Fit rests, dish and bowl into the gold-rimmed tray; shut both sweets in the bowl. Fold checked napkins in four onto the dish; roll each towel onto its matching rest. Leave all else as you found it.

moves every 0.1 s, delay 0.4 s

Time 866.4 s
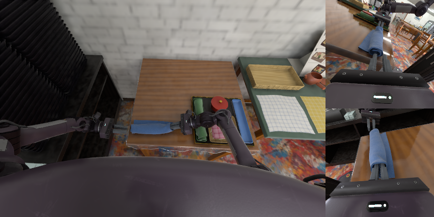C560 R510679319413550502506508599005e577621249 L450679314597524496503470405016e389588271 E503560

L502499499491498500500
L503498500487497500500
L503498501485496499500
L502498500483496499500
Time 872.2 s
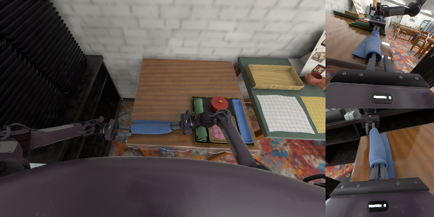C560 R510679319413550502506508599005e577621249 L457679312599514495498483402022e393593271 E503560

L495499500492499500500
L494498501487498501500
L497497501484498501500
L499497501483498501500
L499497501483497501500
L499498501482497501500
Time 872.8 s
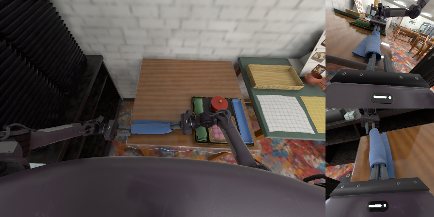C560 R510679319413550502506508599005e577621249 L456679313599514495498477403022e393593271 E503560

L499498500482498501500
L499497501483498501500
L499497501483498501500
L499498501483497501500
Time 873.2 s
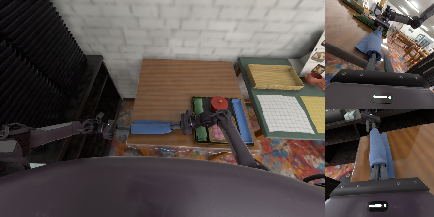C560 R510679319413550502506508599005e577621249 L455678314599514495502453412022e393593271 E503560

L500498501483497501500
L500498501483498501500
L501498501483498501500
L501498501483498501500
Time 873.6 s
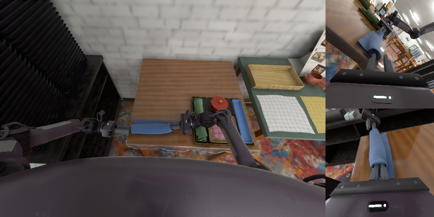C560 R510679319413550502506508599005e577621249 L454677314599514495506431428022e393593271 E503560

L500499501483497501500e507504505
L500498502483497501500
L501498501483498501500
L502498501487499501500
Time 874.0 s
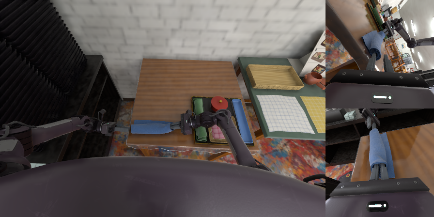C560 R510679319413550502506508599005e577621249 L454677315599514495509415449022e394593272 E503560

L501499500491499501500
hold
L501499499499500500500
hold
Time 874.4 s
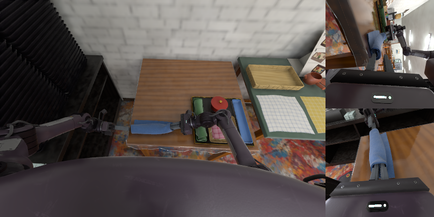C560 R510679319413550502506508599005e577621249 L454677316599514495512404474022e396594273 E503560

hold
L501500501499500500488
L502502503
L502502504498499500500
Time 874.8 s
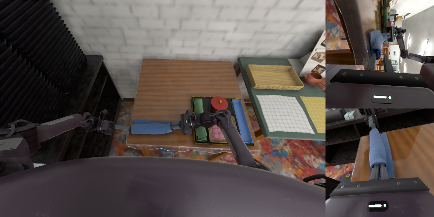C560 R510679319413550502506508599005e577621249 L454677316599514495513402482022e396595274 E503560

L502502503
L501501500499500501500
L501500499
L501499499500500500500
L501499499
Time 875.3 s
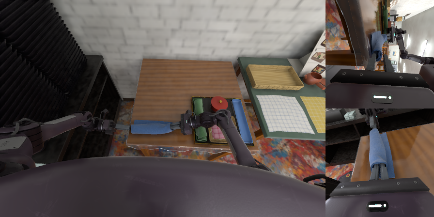C560 R510679319413550502506508599005e577621249 L454678318599514495513402484022e398595275 E503560

hold
hold
hold
L501499499500500500503
L501499499500500500503
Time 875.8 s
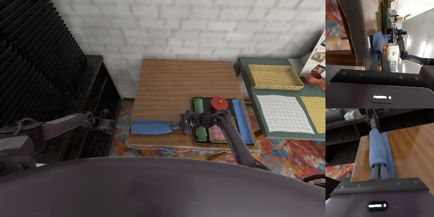C560 R510679319413550502506508599005e577621249 L454678318599514495513402485010e399596276 E503560

L501499499500500500503
L501499499500500500496
hold
hold
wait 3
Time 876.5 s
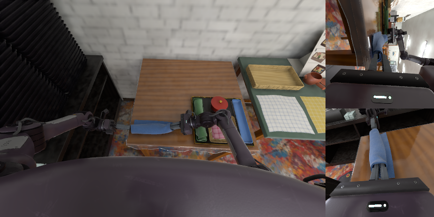C560 R510679319413550502506508599005e577621249 L454678318599514495513402485013e399596276 E503560

hold
hold
hold
L500499499
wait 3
L502499499
L503499499
L503499499
L504499499
L504500499
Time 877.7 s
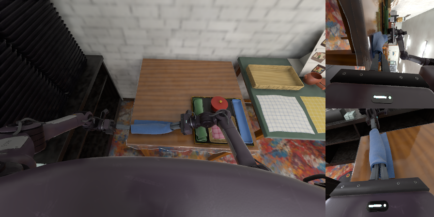C560 R510679319413550502506508599005e577621249 L454678318599514495513402485007e399596276 E503560

L504500498
L503499498
L502499499
hold
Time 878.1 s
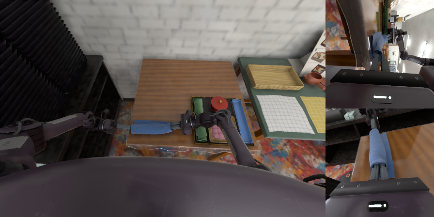C560 R510679319413550502506508599005e577621249 L455678318599514495513402485007e399596276 E503560

hold
hold
L496499500503500500532
L492499500506501500500
L494499499511502500500
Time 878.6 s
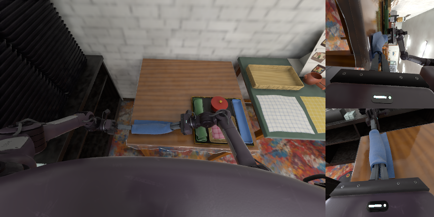C560 R510679319413550502506508599005e577621249 L456678318599514495513402486007e399596275 E503560

L498499498515502500500
L500500498516502500500
L500503500517502501500
L499504501517502501500
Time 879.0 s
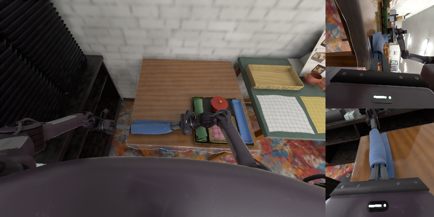C560 R510679319413550502506508599005e577621249 L454678318599514495513403479017e399596276 E503560

L499504503518502501500
L499504504518502501500
L499504505519501501500
L499503504519501501500
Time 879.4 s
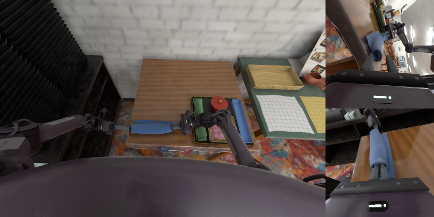C560 R510679320413550502506508599005e577621250 L454678318599514495510411456037e397595276 E503560

L499503504519501501500
L499503504518501501500
L500502501517502501500
L500502501518502501500
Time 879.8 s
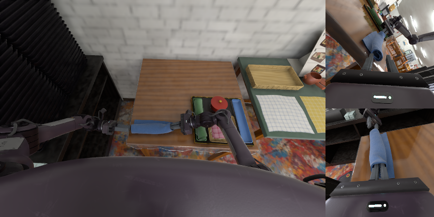C560 R510679320413550502506508599005e577621250 L453678317599514494506424435037e396594275 E503560

L500501501518502501500
L500500498517502500500
L500499498517502500500
L500500498516502500500
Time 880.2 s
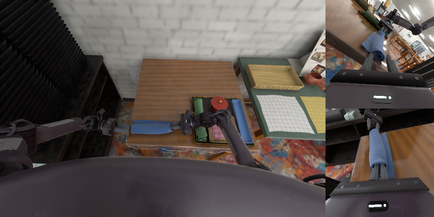C560 R510679319413550502506508599005e577621249 L453679318599515494504444417039e395594274 E503560

L500500499516503499500
L500500499516503499500
L500499499516503500500
L500499499513502500500
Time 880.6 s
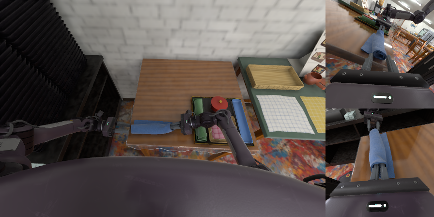C560 R510679319413550502506508599005e577621249 L453679317598517495501467405039e394593273 E503560

L500500499509501500500
hold
L501499499501500500500
hold
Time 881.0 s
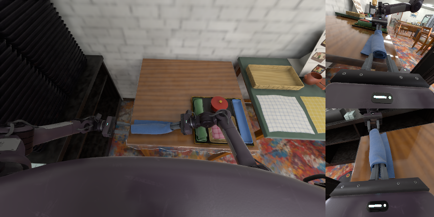C560 R510679319413550502506508599005e577621249 L453679317598517495496491400039e394593273 E503560

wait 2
L502500499500497500500
L504500499500494501500
L505499498500491500500
L507499499500490500500
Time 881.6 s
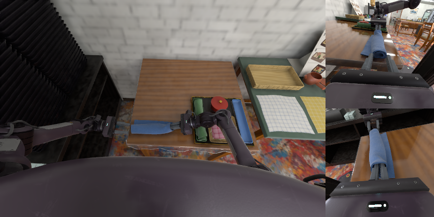C560 R510679319413550502506508599005e577621249 L453680317598517495496497400039e394593273 E503560

L507500499500494500500
L508499499
L509499499
L509499499
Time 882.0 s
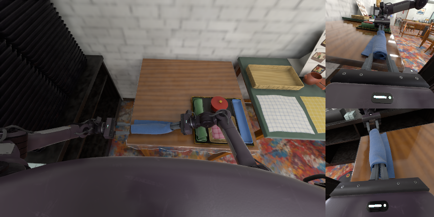C560 R510679319413550502506508599005e577621249 L454680317598517505506496400039e392593269 E503560

L507499499
L505499499
hold
hold
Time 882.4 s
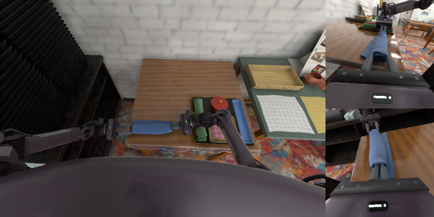C560 R510679319413550502506508599005e577621249 L457680317598517509509496401039e391593266 E503560

hold
L502500499
L504500499
L504500498
L504499499
hold
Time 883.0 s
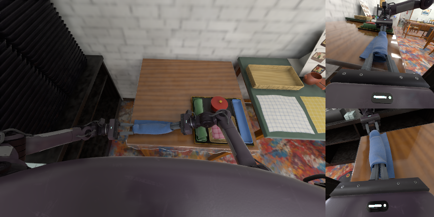C560 R510679319413550502506508599005e577621249 L459680317598517509509496401039e391593267 E503560

L501499499
hold
hold
hold
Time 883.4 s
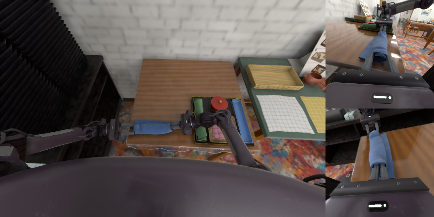C560 R510679319413550502506508599005e577621249 L460680317598517509509496401039e391594267 E503560

L501500499500500500495
hold
L501499499
hold
L500499499500500500495
hold
L501499499501500500495
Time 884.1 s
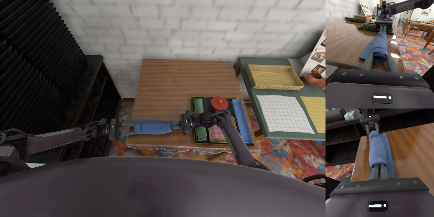C560 R510679319413550502506508599005e577621249 L460680317598517509509496401039e391594267 E503560

hold
L501499499500500500495
hold
L500499500500500501495
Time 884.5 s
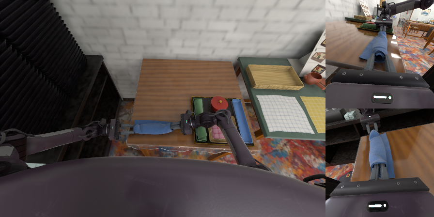C560 R510679319413550502506508599005e577621249 L460680317598517509509496401029e391594267 E503560

hold
L501499499500500500495
hold
L501500499500500500497
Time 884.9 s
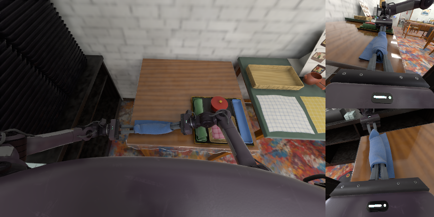C560 R510679319413550502506508599005e577621249 L460680317598517509509497400019e391594267 E503560

hold
L500499499500500500497
hold
hold
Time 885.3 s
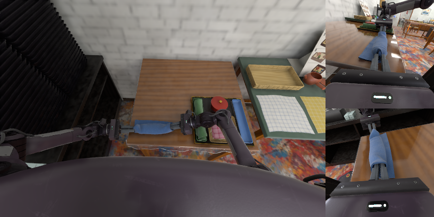C560 R510679319413550502506508599005e577621249 L460680317598517509509497400009e391593267 E503560

L501500499500500500505
L501500498
L501499498
hold
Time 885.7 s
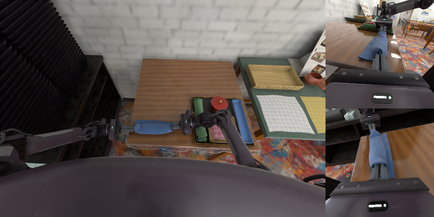C560 R510679319413550502506508599005e577621249 L460680317598517509509496400003e391593267 E503560

hold
hold
hold
hold
hold
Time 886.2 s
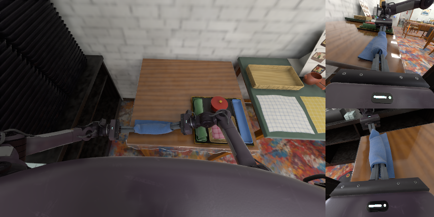C560 R510679319413550502506508599005e577621249 L460680316598517509509496401004e391594266 E503560

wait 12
L499499500
L498499500500501501500
L497498501499502501500
L496498501499502502500
L496498501499502502500
L496498501499503501500
L496498500
L498499500499501501500
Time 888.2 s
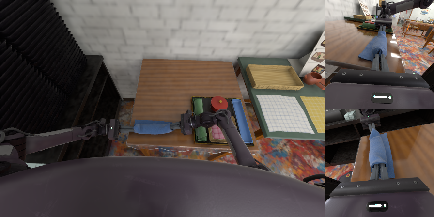C560 R510679319413550502506508599005e577621249 L459680317598518507508496400004e391593267 E503560

L499499499499501501500
L500499499
hold
hold
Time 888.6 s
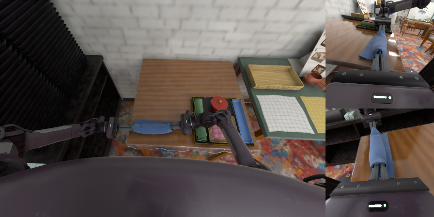C560 R510679319413550502506508599005e577621249 L457679317598520504505495400004e391591269 E503560

hold
L501499500496499500500
L500499500491499501500
L500499500487499502500
L500499500484498502500
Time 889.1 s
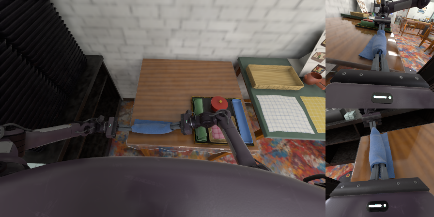C560 R510679319413550502506508599005e577621249 L457679318598521503504494400004e391591270 E503560

L499499500483498502500
L499499500483498502500
L499499500483497502500
L500499500483497502500
